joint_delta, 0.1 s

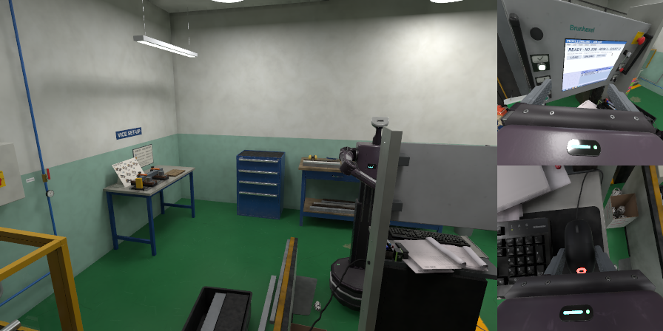R joints 85 6 -120 95 -59 -38 0, 474 11 146, 50 -1 -87, -2 -100 0, 56. L joints 130 103 -102 96 -40 34 -101, 541 479 641, 85 -51 -11, -51 -86 0, 110. Torso joints 884. Base. Camera 2391 -457 1052, -94 -24 -25, -25 97 0

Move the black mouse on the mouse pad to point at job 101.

R511524500525501499498490 L500500500501500499500500 B500500500
